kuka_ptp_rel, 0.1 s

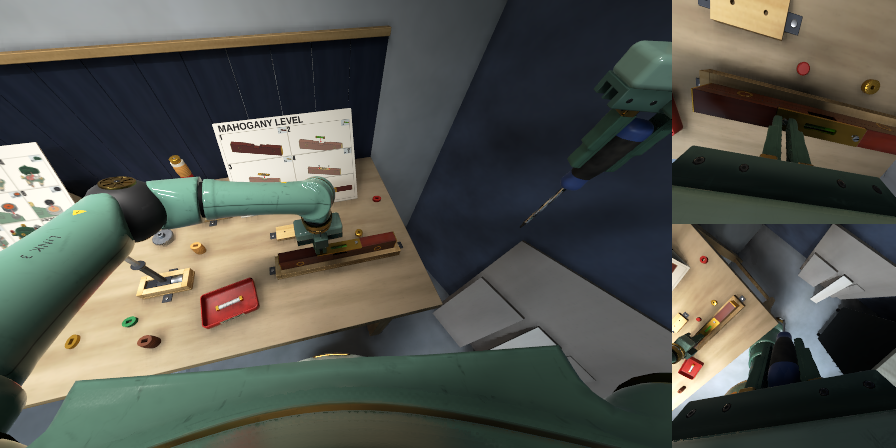R joints 131 77 -101 119 165 -141 -63, 333 -372 432, 0 -2 -100, -30 -95 2, 29. L joints 74 13 -100 86 98 -89 114, 416 19 82, 0 0 -100, 17 -98 0, 8. Torso joints 440. Base. Head -4 54. Camera 108 -4 627, 58 -4 -81, -6 -100 0

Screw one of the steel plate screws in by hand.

R: GRIP(0.0)
L: PTP_REL {A1 -0.41, A2 0.17, A3 0.52, A4 0.20, A5 -0.30, A6 -0.55, A7 -11.79}
L: GRIP(0.0)
